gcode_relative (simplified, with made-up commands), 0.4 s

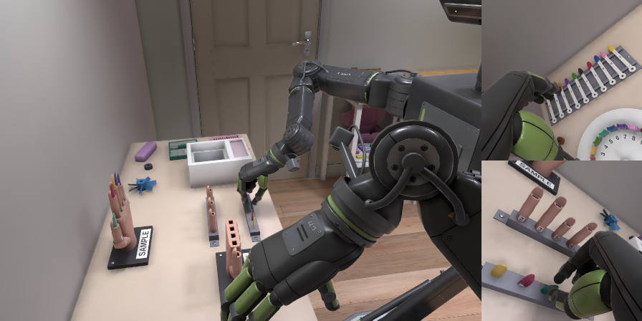R 453 -228 55, 12 0 -99, 98 -17 12, 1, tips 15 35 125, 16 58 126, 6 44 74, -10 40 66, -21 39 60. L 495 297 271, 0 0 -100, -100 0 0, 96, tips 15 12 123, 21 -106 124, 4 -106 125, -13 -107 122, -28 -104 102. Base. Camera 569 554 609, -10 -87 -47, -99 13 -3

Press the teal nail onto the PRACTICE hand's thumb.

T1 G91 G1 X0.0 Y0.2 Z-4.8 A0.0 B0.0 C0.0 S0.0
T1 M100 (thumb) 0.5 5.5 0.1
T1 M100 (index) 0.9 -5.4 -0.7
